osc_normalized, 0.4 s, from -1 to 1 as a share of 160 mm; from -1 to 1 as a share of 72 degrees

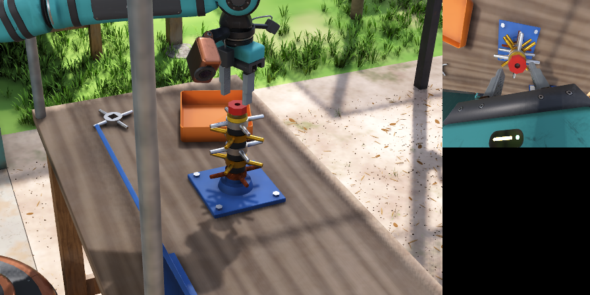R 680 -283 244, 0 0 -100, 37 -93 0, 52. Camera 103 -1528 951, 34 78 -52, 92 -40 1

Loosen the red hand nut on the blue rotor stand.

[0.002, -0.008, -0.108, 0.000, 0.000, 0.000, 0.05]
